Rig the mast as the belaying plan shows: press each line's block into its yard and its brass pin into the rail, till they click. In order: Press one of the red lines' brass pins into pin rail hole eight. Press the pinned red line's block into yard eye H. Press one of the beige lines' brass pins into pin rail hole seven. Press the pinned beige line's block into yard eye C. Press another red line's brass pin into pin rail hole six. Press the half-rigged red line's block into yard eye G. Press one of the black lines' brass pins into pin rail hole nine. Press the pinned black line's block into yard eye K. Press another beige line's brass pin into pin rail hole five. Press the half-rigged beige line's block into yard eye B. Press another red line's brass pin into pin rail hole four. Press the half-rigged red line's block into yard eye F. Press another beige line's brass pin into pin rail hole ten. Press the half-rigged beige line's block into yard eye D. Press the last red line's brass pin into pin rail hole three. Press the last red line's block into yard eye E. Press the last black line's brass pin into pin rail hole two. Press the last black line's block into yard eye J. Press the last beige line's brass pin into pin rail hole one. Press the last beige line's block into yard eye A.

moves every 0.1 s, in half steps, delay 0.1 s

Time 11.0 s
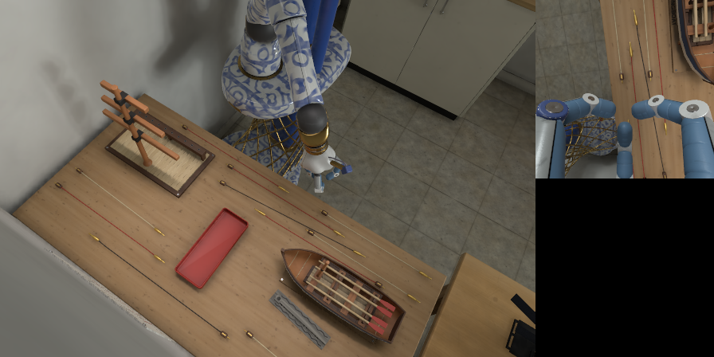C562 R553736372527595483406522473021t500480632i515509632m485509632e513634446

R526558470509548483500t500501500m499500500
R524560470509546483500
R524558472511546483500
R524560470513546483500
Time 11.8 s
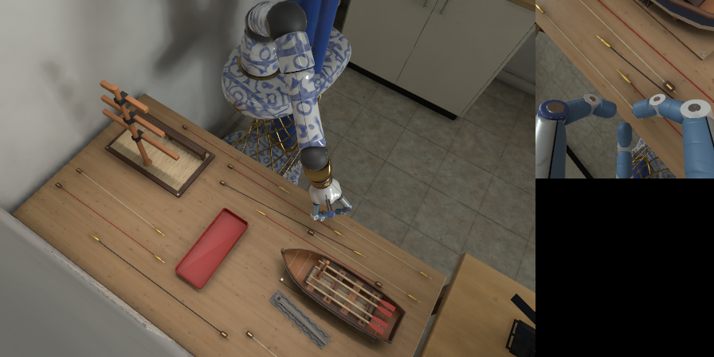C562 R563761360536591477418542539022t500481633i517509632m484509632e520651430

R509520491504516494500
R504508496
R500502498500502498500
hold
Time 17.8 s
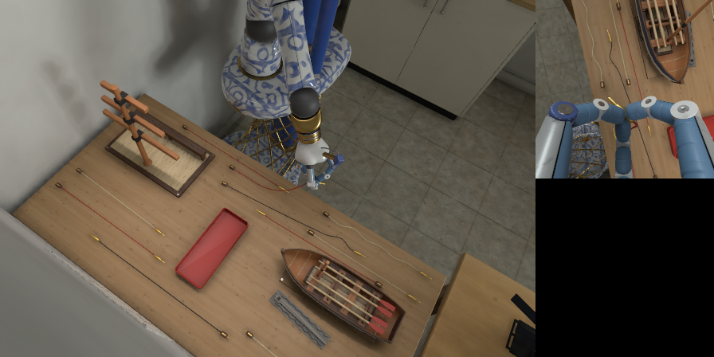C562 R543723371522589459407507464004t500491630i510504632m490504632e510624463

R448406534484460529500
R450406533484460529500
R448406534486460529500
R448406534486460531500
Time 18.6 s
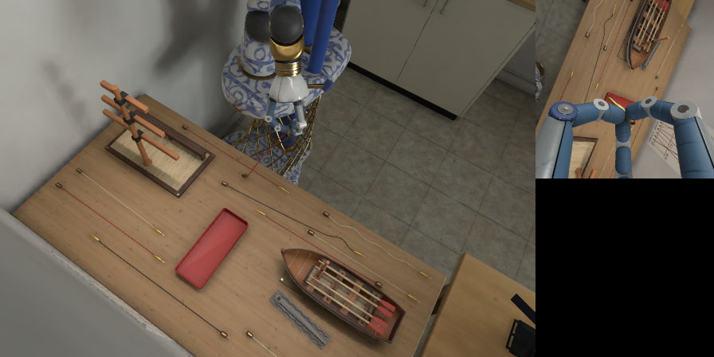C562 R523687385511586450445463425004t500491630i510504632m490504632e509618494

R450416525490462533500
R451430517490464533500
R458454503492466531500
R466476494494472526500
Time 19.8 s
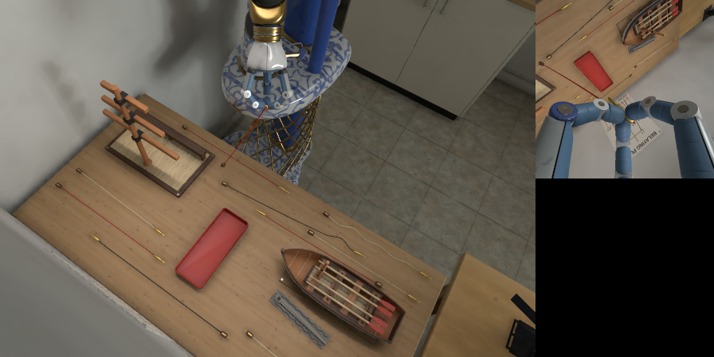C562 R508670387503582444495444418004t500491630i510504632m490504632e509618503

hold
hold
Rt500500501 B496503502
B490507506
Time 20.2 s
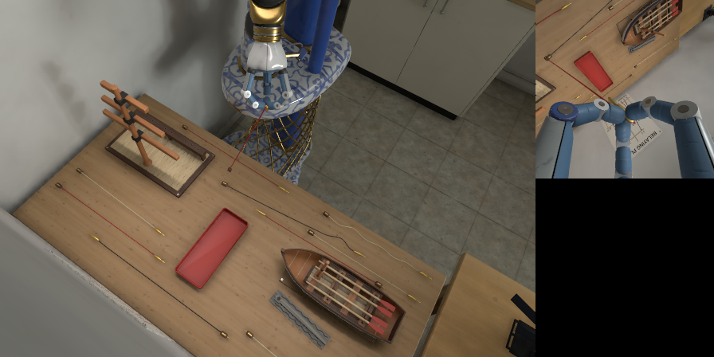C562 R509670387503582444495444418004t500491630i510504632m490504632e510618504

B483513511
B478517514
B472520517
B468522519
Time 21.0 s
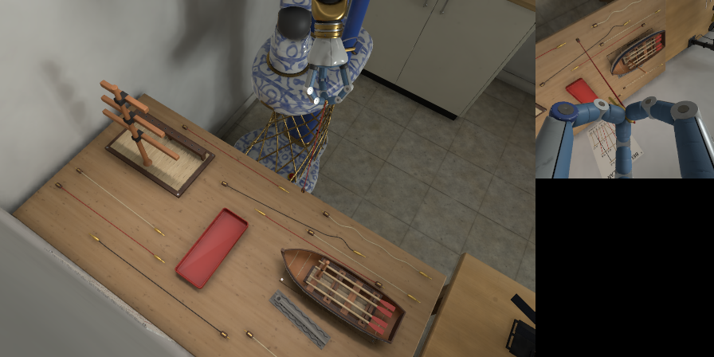C562 R549670393508582444504444417004t500491630i510504633m490504633e539618509

B468523519
B473519516
B478516513
B485511509
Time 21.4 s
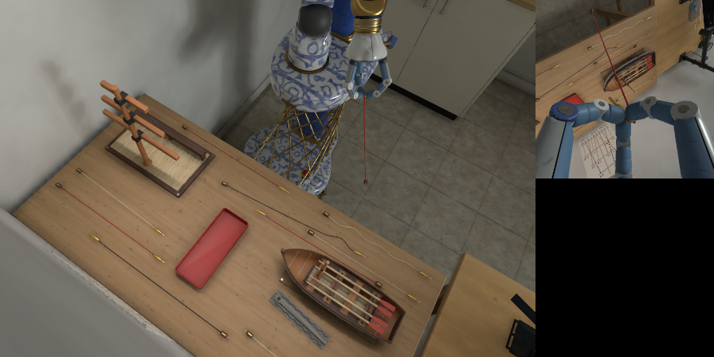C562 R569670398511582444508444418004t500491630i510504633m490504633e553618514

B492507506
hold
hold
hold
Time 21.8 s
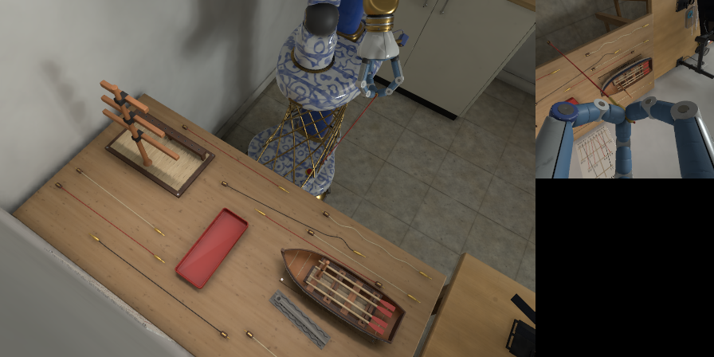C562 R573670398512582445509444418004t500491630i510504633m490504633e555618514

hold
Rm509499494
hold
hold
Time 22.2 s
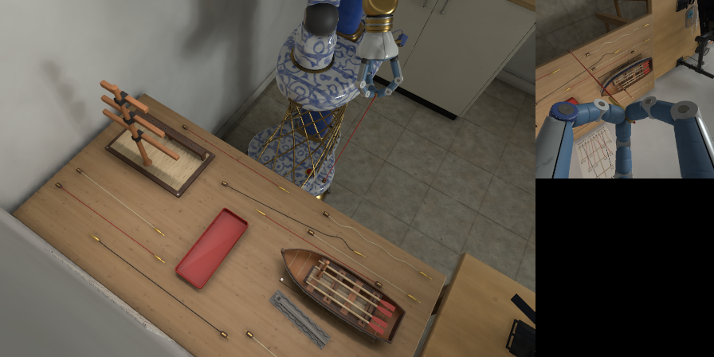C562 R573670399512582445509444418004t500491630i510504633m490504633e555618514

hold
hold
hold
hold
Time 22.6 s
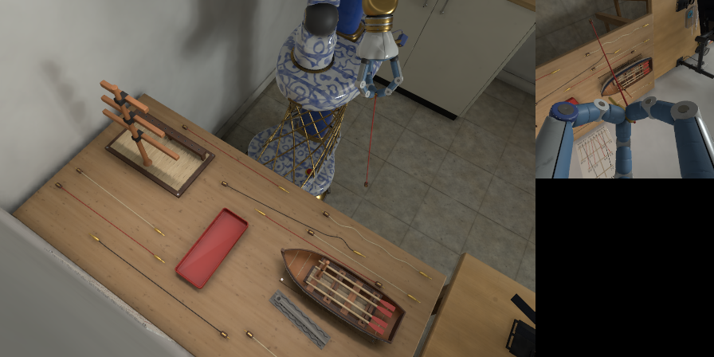C562 R573670399512582445509444418004t500491630i510504633m490504633e555618514

hold
R493500490
R484500477
R473500456
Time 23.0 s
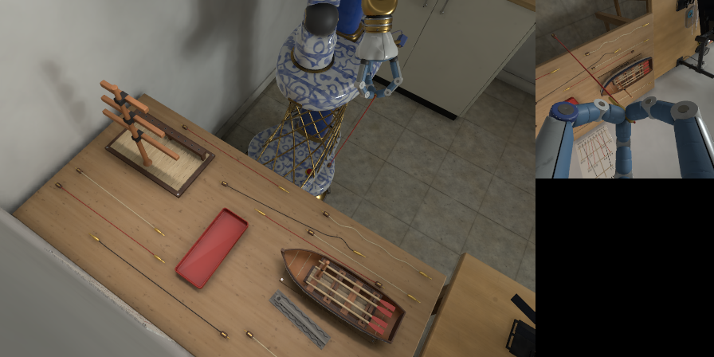C562 R571670396512582445509444418004t500491630i510504633m490504633e555618512

R464500440
R455500425
R446500413
R444500408
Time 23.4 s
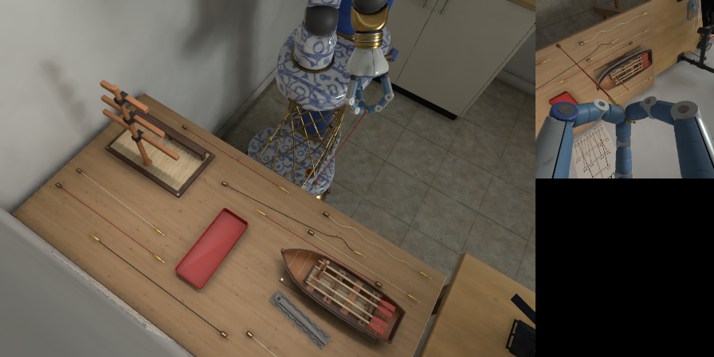C562 R562670381512583445509444417004t500491630i510504633m490504633e554618497

R444502408
R451510421
R457522433
R471536454i492499495
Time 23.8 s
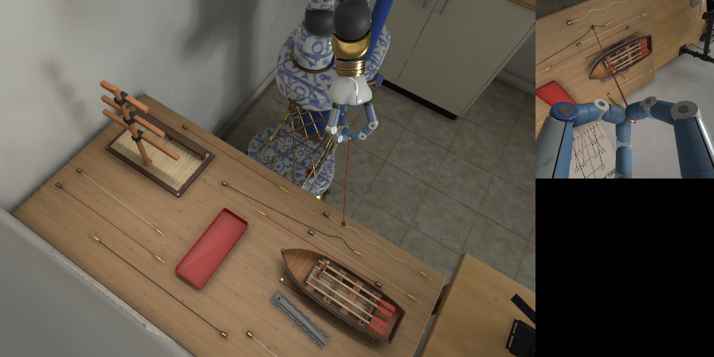C562 R552672364512583445509444417004t500491630i510504633m490504633e552622480

R482552471
R491564487
R496570498
R492566507
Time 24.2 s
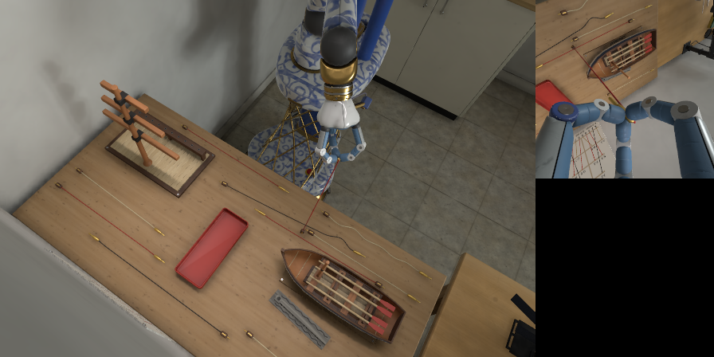C562 R549685360512583445509444418004t500491630i510504633m490504633e551624475

R483554513
R467536522
R456518531
R445500540
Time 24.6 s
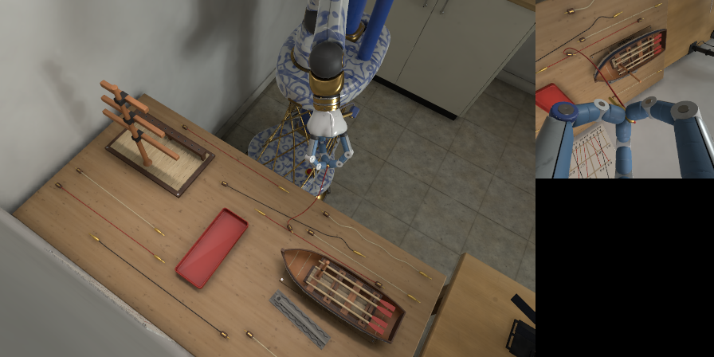C562 R543694364511582445509444418004t500491630i510504633m490504633e549623477

R435490544
R429486547
R429488549
R427490551
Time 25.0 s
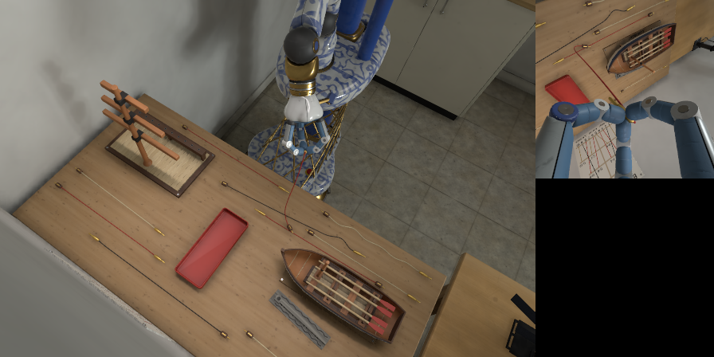C562 R529691374512582445509444418004t500491630i510504633m490504633e547621484

R425492551
R423494551
R423498551
R431500547
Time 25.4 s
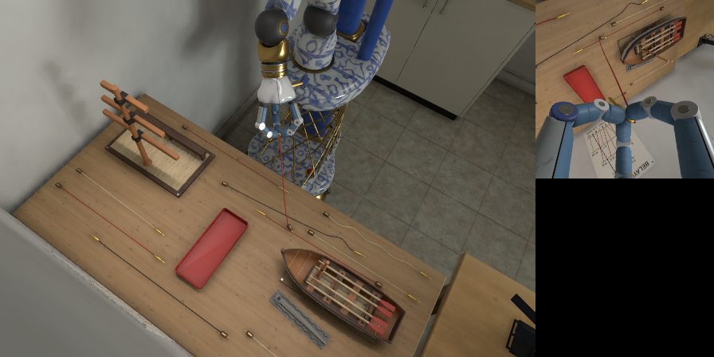C562 R513690385512582445509444418004t500491630i510504633m490504633e545620489

R441500540t500499502
R458500529
R471498518
R487500509t500499501
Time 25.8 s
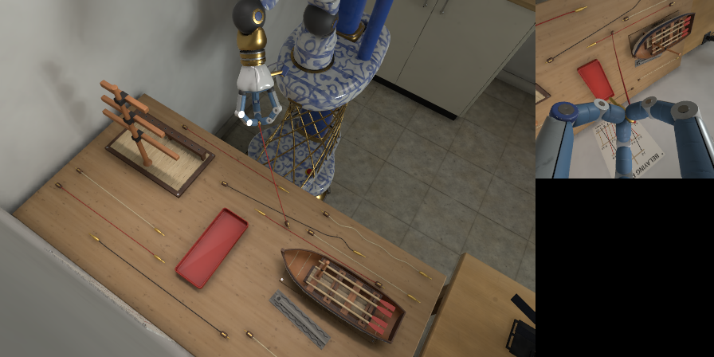C562 R503690392512583445509444418005t500491630i510505633m490504633e543620490

hold
R500500500
hold
hold
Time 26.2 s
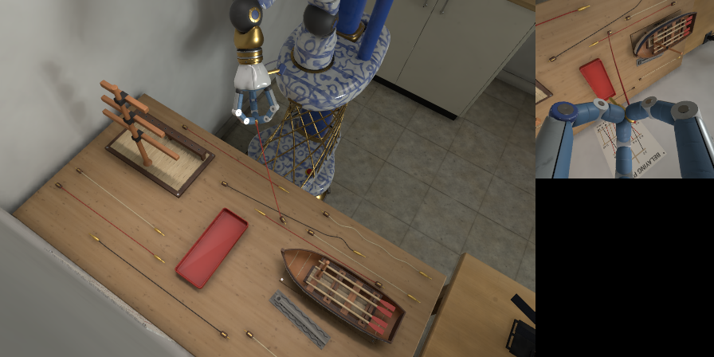C562 R503690392512583445509444418005t500491631i510504633m490504633e543620490

hold
hold
R490498507m509498494
R481498513
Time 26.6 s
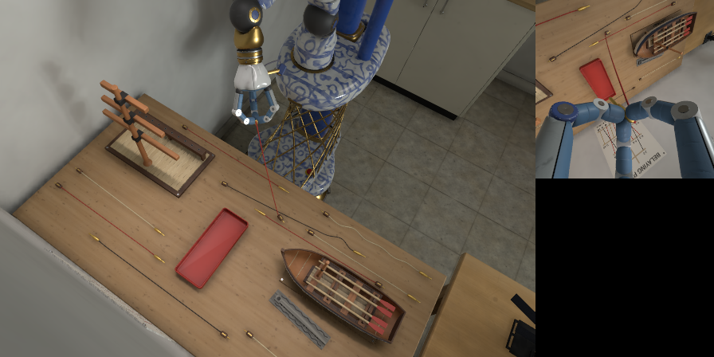C562 R502690392512583445509444418005t500491631i510504633m490504633e543620490

R466500524
R450500533
R435502542498502500500
R427504549
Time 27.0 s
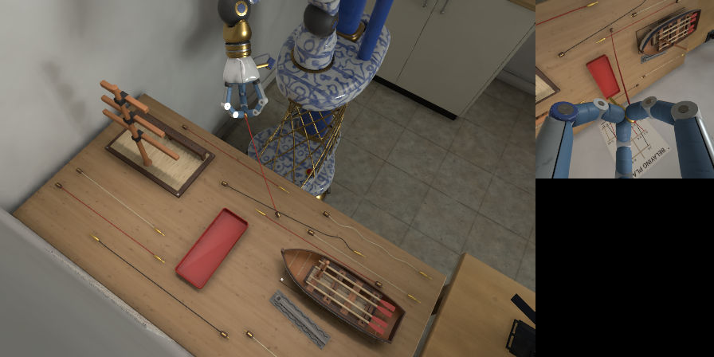C562 R492690399511582444508444418005t500491631i510504633m490504633e541620491

R425508553498504500500t500501500
R423512553498506502500
R423516553496510502500
R425520551494512504500
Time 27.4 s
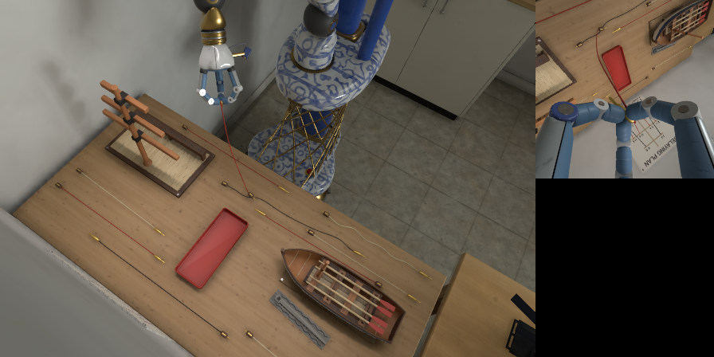C562 R476693410509581442505442419005t500491631i510505633m490504633e536621491

R425524551492512505500
R427528551492512503500
R427532549492514503500i492499496
R429534547492514505500
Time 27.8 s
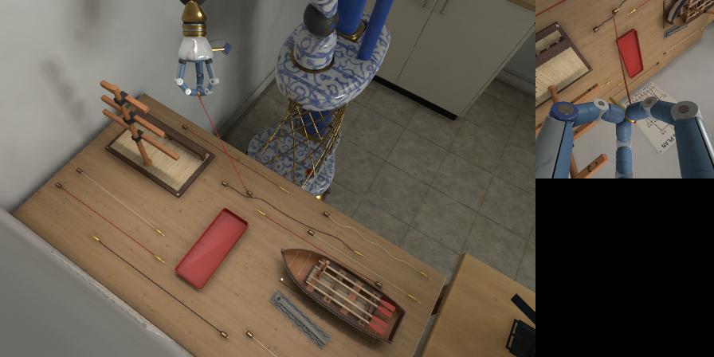C562 R461699420501578437499437422005t500491630i510505633m490504633e530623491

R433536547492514505500
R433540547492516505500
R435544546492516503500i492499495e461516493
R437546544492516503500
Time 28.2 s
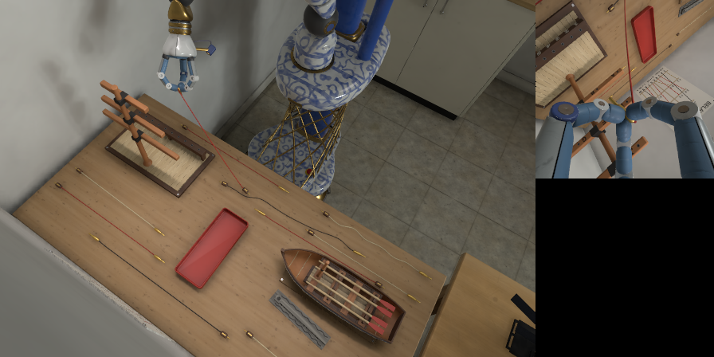C562 R446707430493574433493433426005t500491630i510505633m490504633e522626490

R441550540490516505500
R441554540490516505500
R445558540490516505500
R446566538490520505500
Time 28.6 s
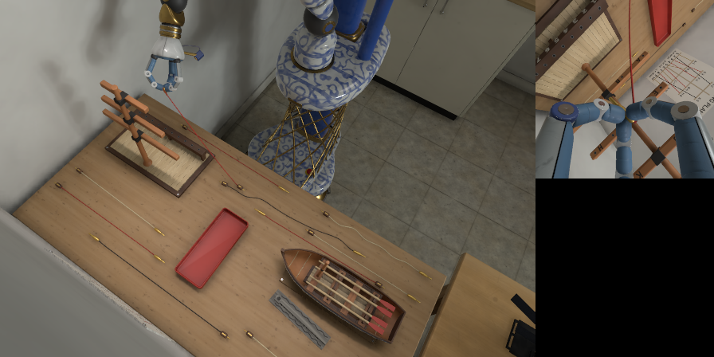C562 R433718438483569430487428432005t500491630i510505633m490504633e512631490

R452574533488524505500
R454580531486526507500
R458586529484528507500
R462588527482530507500
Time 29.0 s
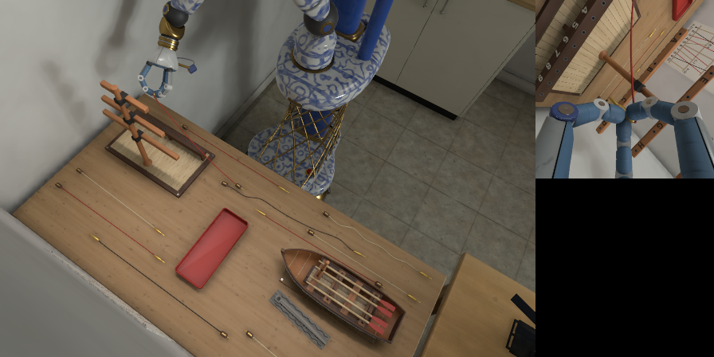C562 R423735445468561427478421443005t500491630i510505633m490504633e500639492

R468580524484528507500
R471570520486524505500
R479550511490516505500
R486532507494510502500
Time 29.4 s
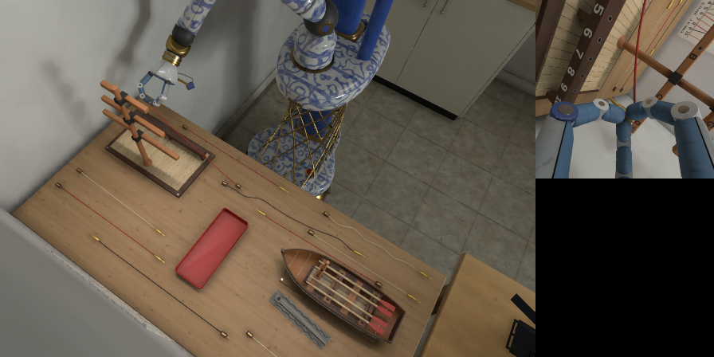C562 R417749449454553428473415455005t500491630i510505633m490504633e490648493

R494514504496506502500
hold
hold
hold
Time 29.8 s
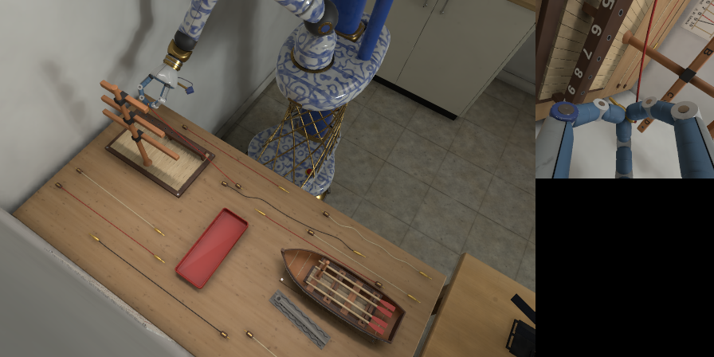C562 R416751449452551429473414457005t500491630i510505633m490504633e489650493

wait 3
R500504498
R500508498502500500500
R500514496504500498500m508498494
R498520494504500498500
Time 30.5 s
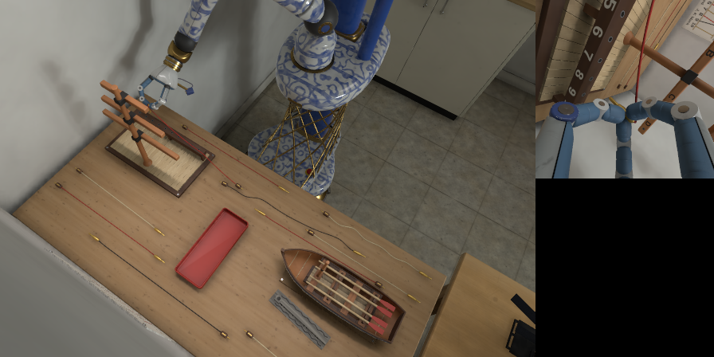C562 R416753449452552429472415456005t500491630i510505633m490504633e489651492

R498524494504500498500
R498522496504502498500i493498496
R498518496504502500500
R498510498
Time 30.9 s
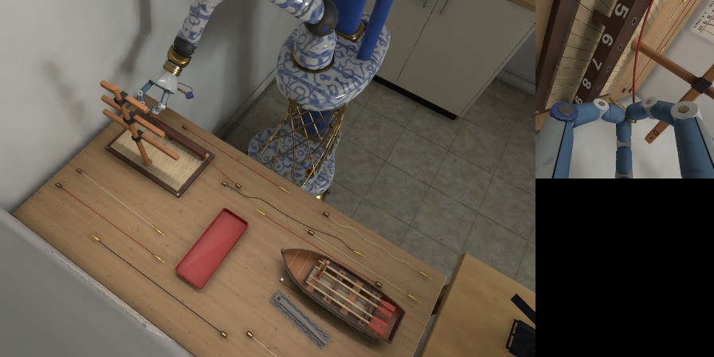C562 R415757448453554431471416454005t500491630i510505633m490504633e487653490

R498504498502500500500
R500500500
hold
hold
R500506500t500501499i491497494m510497493
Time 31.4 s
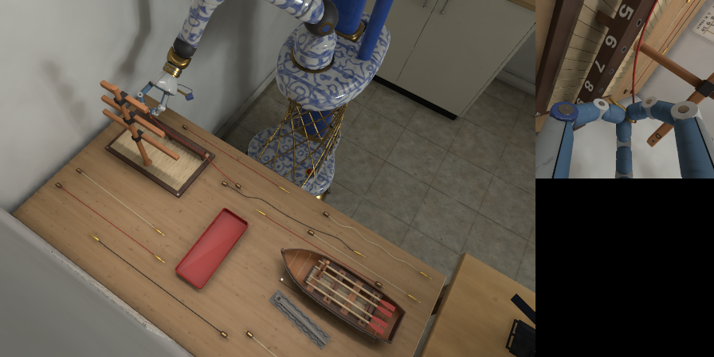C562 R415758448453555431471417453005t500491630i510505633m490504633e487654490

R500512500t500502498i490497493m511496492
R500516502
R500518502i490497493
R500516500t500501500
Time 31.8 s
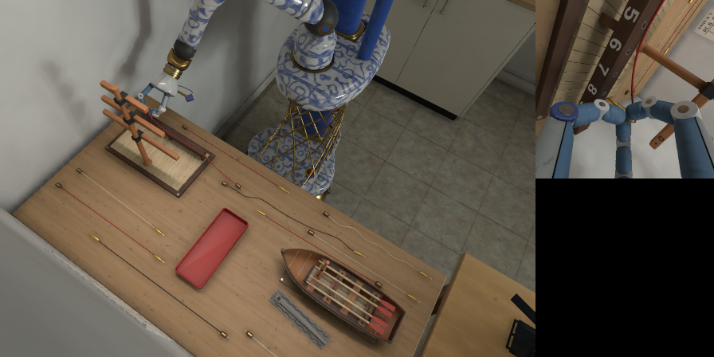C562 R415761448453555431471417453003t500492629i510504633m490504632e485656490

R500514500t500501501
R502512500
R500510502
R500508500500502498500t500500501
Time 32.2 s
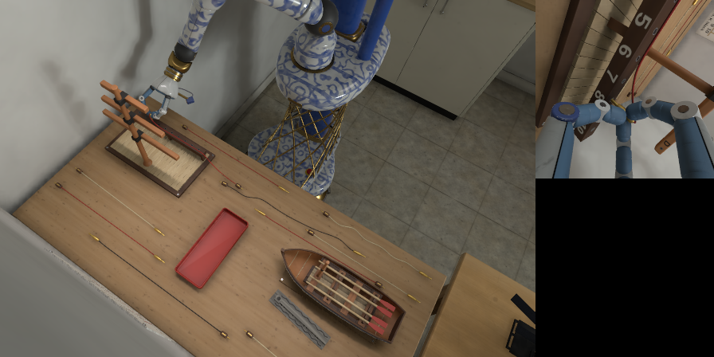C562 R415763448453555431471416453003t500493629i510505633m491504633e484658489

hold
R500502500500500500500
R500500500
hold
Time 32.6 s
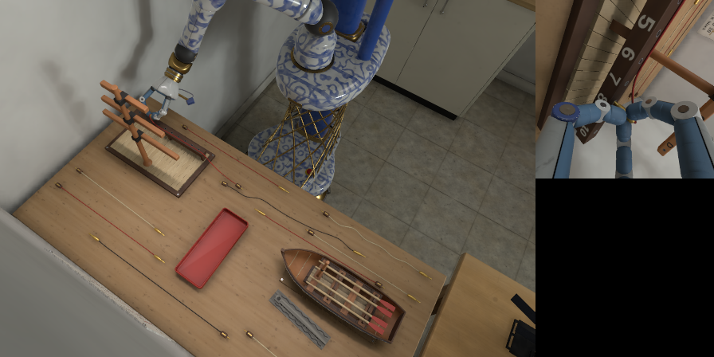C562 R415764448453555431470417453003t500493629i510505633m490504633e484658489

hold
hold
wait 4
Ri493498496m508498495
Ri498500499m502499499
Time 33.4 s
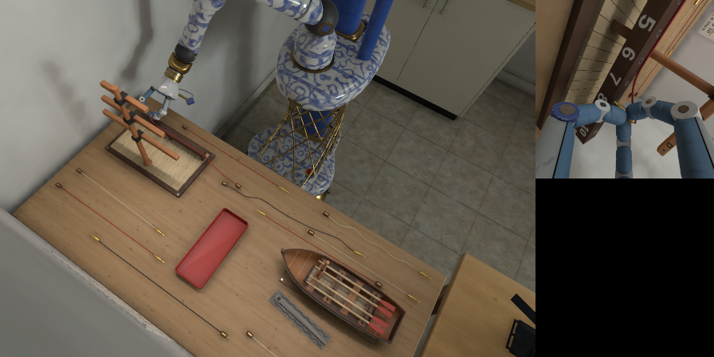C562 R415764448453555431470417453003t500493629i510505633m490504633e484658489

Rt500499500i501500500m499500500
Rt500498500i501501500m499501500
Rt500497500i502501500m498501500
Rt500497500i502502500m498502500
